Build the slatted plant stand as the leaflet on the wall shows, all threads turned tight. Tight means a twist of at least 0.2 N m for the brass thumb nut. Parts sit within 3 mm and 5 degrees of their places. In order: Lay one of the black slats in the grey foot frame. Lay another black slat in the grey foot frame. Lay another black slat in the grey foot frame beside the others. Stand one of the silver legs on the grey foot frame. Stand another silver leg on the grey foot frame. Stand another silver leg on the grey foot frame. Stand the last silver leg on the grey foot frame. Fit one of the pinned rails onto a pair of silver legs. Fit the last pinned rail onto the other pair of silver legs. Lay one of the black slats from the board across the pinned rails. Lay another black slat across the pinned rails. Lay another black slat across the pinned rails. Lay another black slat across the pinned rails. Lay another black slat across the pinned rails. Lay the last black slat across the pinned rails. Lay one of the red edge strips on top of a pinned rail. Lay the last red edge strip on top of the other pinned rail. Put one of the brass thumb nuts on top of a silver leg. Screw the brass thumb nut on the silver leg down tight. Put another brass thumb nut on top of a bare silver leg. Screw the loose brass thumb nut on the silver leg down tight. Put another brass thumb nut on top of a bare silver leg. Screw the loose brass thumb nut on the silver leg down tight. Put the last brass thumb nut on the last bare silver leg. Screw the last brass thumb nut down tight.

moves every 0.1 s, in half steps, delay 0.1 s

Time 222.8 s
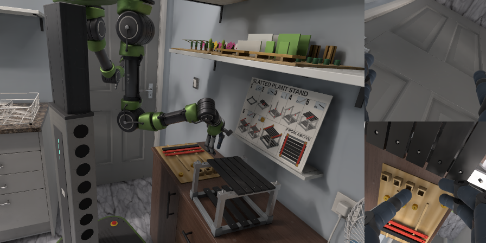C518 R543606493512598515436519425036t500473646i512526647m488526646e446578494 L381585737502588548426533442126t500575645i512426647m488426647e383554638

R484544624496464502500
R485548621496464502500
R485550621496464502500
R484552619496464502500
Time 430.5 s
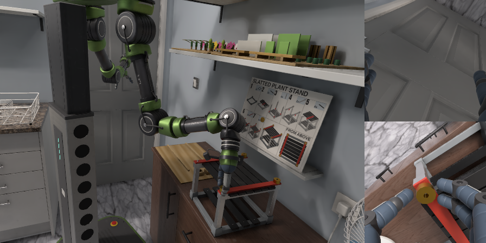C518 R541610421500600509502491600031t500476645i512523646m488523646e472574478 L381585737502588548426533442126t500575645i512426647m488426647e383554638

R501500497499378498500t500505500i500496500
R501500497497424499500t500504500i500496500m500496500
R499500498499492498500t500506498i500496499m500496499
R497500497500562500500t500513495i500490497m500490497
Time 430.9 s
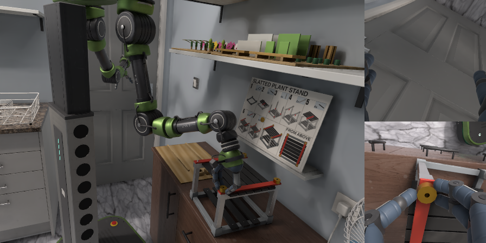C518 R541610421495600507441492581021t500481645i512519646m488519646e467576480 L381585737502588548426533442126t500575645i512426647m488426647e383554638

R495500498500614500500t500513495i500490497m500490497
R495500498500640500500
R495498498498648501500t500511496
R497498497498648501500i500493498
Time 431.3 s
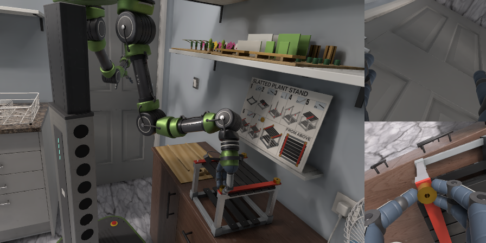C518 R541610421500600509500491600017t500483644i512517646m488517646e470575479 L381585737502588548426533442126t500575645i512426647m488426647e383554638

R497498497498622501500t500505498i500496499m500496499
R498498496498576501500t500501500i500499500m500499500
R499498498500534500500t500498500i500501500m500501500
Rt500497500i500503500m500503500
